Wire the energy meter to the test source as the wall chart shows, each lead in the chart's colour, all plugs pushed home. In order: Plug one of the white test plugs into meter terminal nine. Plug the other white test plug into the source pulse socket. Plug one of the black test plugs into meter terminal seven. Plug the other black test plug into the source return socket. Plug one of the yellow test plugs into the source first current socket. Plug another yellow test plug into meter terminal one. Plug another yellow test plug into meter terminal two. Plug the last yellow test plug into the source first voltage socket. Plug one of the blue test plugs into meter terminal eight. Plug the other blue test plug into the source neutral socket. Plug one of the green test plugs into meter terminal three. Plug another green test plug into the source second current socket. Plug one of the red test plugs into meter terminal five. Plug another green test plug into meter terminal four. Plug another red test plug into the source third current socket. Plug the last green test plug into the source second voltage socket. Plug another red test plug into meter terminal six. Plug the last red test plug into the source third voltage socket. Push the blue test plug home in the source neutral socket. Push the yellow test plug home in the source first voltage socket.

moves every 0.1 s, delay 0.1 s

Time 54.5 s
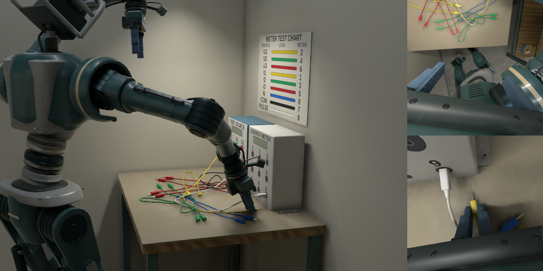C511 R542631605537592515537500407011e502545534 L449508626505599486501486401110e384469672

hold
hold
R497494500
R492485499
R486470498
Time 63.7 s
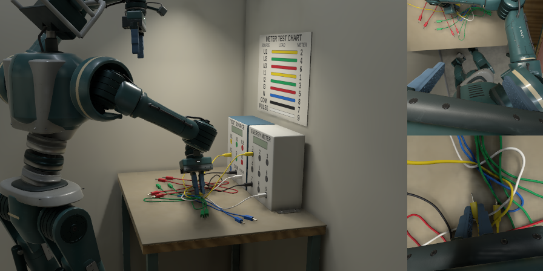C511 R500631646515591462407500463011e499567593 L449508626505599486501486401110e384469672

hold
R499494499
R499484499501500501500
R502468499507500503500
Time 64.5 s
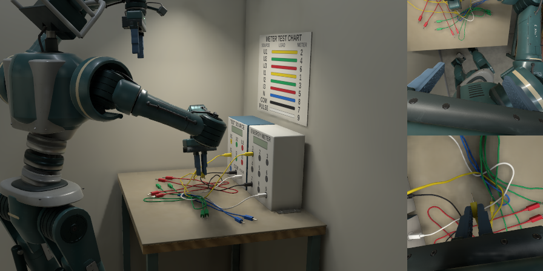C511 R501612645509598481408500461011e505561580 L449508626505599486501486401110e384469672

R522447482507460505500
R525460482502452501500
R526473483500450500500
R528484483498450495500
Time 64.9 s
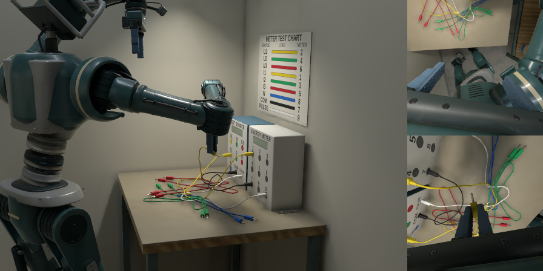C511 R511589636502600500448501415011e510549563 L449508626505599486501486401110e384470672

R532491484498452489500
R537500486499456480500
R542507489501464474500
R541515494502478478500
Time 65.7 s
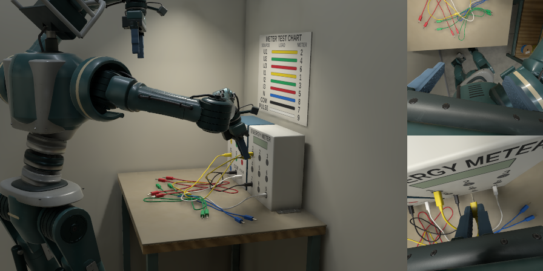C511 R539593629539592510526499403011e508544549 L449508626505599486501486401110e384469672

hold
hold
hold
R501500501501500500500
R504500503501499500500
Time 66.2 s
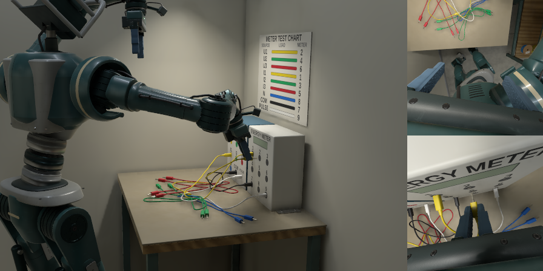C511 R540594630539592510526500403011e508545549 L449508626505599486501486401110e384469672

R506500503
R507499503
R509499503
R511500503
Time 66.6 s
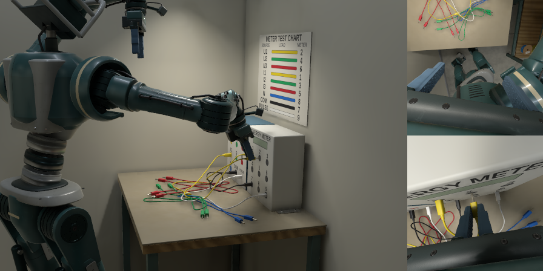C511 R543594631539592511527500404011e508545550 L449508626505599486501486401110e384469672

R513500504
R515500504
R514500504
R515501504
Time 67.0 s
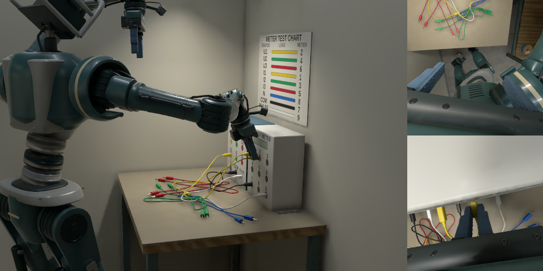C511 R546593632537592510527500404011e509545552 L448508626505599486501486401110e384469672

R514501504
R511501503
R505501501
R499500500
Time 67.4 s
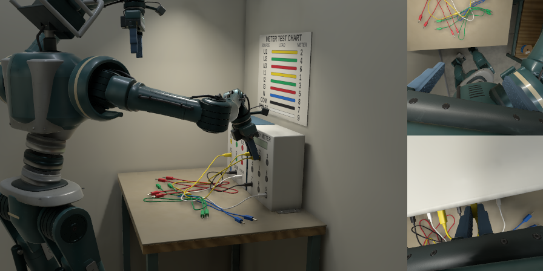C511 R547594632537592510527500404011e509546553 L448508626505599486501486401110e384469672

R498500499
R498500500
R498500500
hold
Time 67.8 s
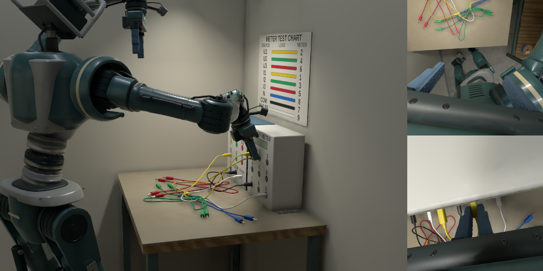C511 R547594632539591511527501404011e509545552 L449508626505599486501486401110e384469672

R498500500500500500515
hold
hold
hold
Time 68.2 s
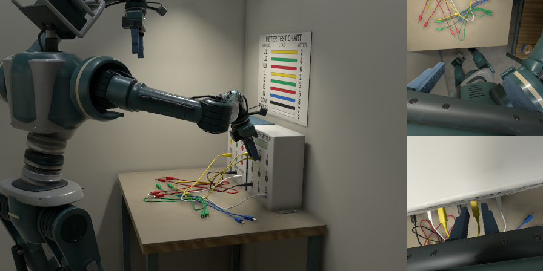C511 R546594632539591511527501404026e509545552 L449508626505599486501486401110e384469672

R499499499
R495495498
R487489498
R473482500499502503500
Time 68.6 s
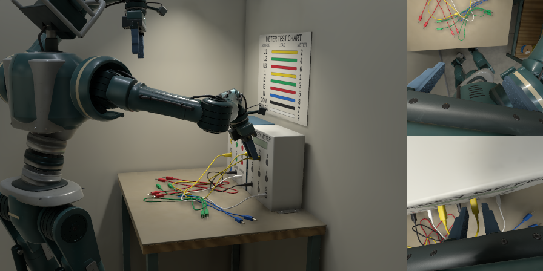C511 R545592631539591511527500404026e508545551 L449508626505599486501486401110e384469672

R458478503498506508500
R445484509497519518500e506499526
R437494515498532527500
R435505520500542525500
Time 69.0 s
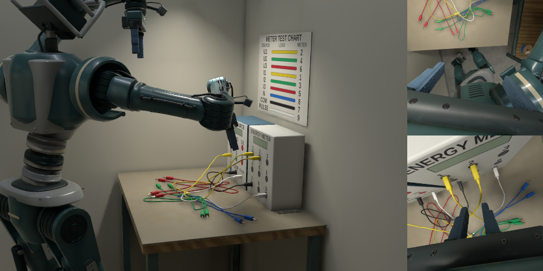C511 R529585633528596505514501401026e510544555 L449508626505599486501486401110e384469672

R437516522501547517500
R443528521498547503500
R448536521493545492500e492523546
R457545519488536485500e488518557
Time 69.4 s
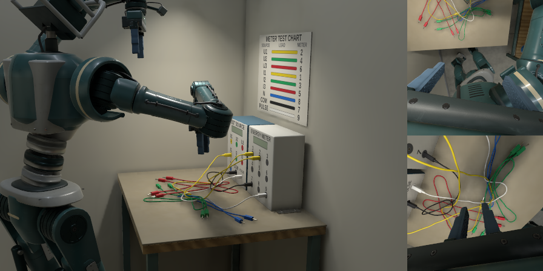C511 R500594643507600494444499417026e509552570 L449508626505599486501486401110e384470672

R466550516484526483500e483517559
R478547510487515487500
R488539505492506492500
R495529501496502496500
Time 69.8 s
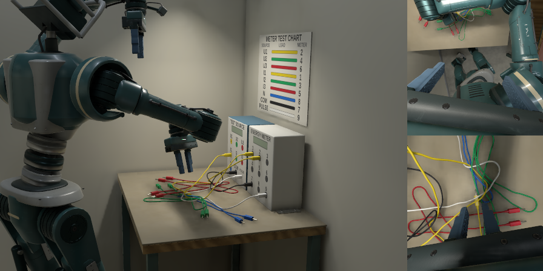C511 R487613649522593471420500440026e503560593 L449508626505599486501486401110e384469672

R499518501
hold
R500503500
R500500500
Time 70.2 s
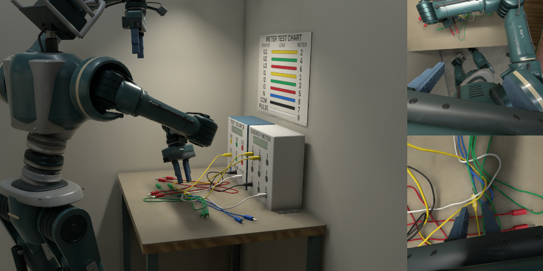C511 R486620649524592468419501441026e500564596 L449508626505599486501486401110e384469672

hold
R500499501500500500493
R500500503499502500500
R499500505499505500500
R499503505500506500500
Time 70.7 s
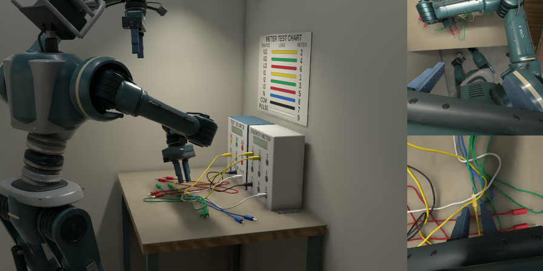C511 R486620649524592468419500442019e499564597 L449508626505599486501486401110e384469672

R499507504501505500500
R500513503
R500517502500501500500
R500518500
